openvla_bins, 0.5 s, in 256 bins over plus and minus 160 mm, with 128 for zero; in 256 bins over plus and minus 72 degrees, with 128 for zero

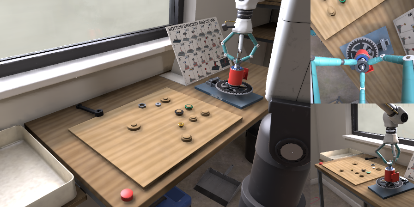R 352 -160 1159, 0 89 46, 27 -44 86, 33, tips 0 -22 167, 19 11 166, -21 12 167. Base. Camera 532, 0 -89 -46

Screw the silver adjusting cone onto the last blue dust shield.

128 138 134 128 148 138 26 128 128 128 128 128 128 128 128 128 128 128 128
